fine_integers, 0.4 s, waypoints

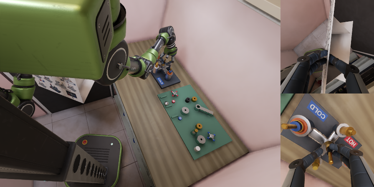R 614 -533 965, 2 11 -99, 29 95 11, 20, tips 0 -19 145, 12 13 144, -12 22 146. L 405 223 1072, -4 29 -96, 94 -32 -13, 0, tips 0 7 144, 12 -6 146, -12 -7 146. Base. Camera -175 -321 1671, 56 -4 -82, 5 -100 8
61441,-53260,96549,-4636,-31022,-1738,1998,0,-1950,14489,1152,1349,14360,-1151,2168,14638,40502,22315,107220,-23576,-16495,-1974,0,0,727,14446,1151,-608,14555,-1152,-687,14585,0,0,0

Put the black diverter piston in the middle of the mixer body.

61758,-52348,98795,-4633,-30971,-1107,2578,0,-2017,14476,1151,2569,14783,-1152,1938,14666,40595,22277,107307,-23580,-16498,-1976,0,0,-1735,12991,1152,1771,13127,-1151,1546,13353,-1,-2,4
